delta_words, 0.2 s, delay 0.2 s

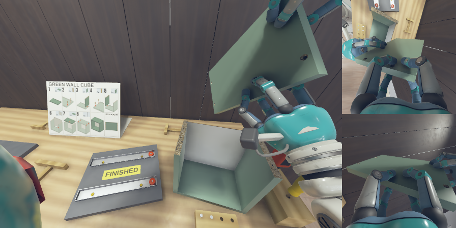R 177 92 225, -13 -32 94, 80 -59 -9, 25, tips 0 -19 124, 19 0 123, 0 20 123, -19 0 124. L 185 -22 246, -15 93 33, -77 -32 56, 21, tips 0 15 121, 15 0 121, 0 -19 122, -18 0 121. Base. Head 36 34. Camera 478, 0 57 82, 100 0 0

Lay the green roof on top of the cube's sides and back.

R right 0 close 21t500527482i464500473m500464473r537500473 L up 1 tipaway 0 close 15t500484490i474492482m499534474r530492479 B500500500
